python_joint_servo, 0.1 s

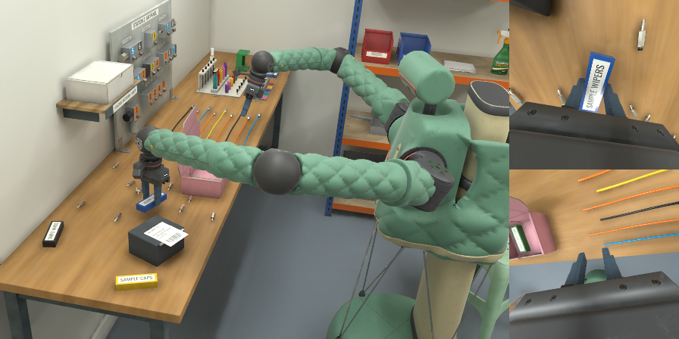R joints 107 65 -92 120 -85 81 -122, 696 -293 161, 27 17 -95, 0 -98 -17, 30. L joints 111 37 -117 82 109 -78 105, 913 254 52, 0 0 -100, 91 -42 0, 35. Torso joints 458. Base. Camera 460 1754 990, 8 -88 -46, -99 -12 6
right.servo_j([1.871, 1.127, -1.600, 2.092, -1.477, 1.419, -2.135])
right.gripper.move(0.030)
left.servo_j([1.938, 0.639, -2.048, 1.427, 1.896, -1.369, 1.825])
left.gripper.move(0.035)
torso.move(0.458)
base.move(0.000, 0.000, 0.000)

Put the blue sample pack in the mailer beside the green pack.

left.servo_j([1.992, 0.644, -2.041, 1.437, 1.927, -1.418, 1.785])
left.gripper.move(0.033)
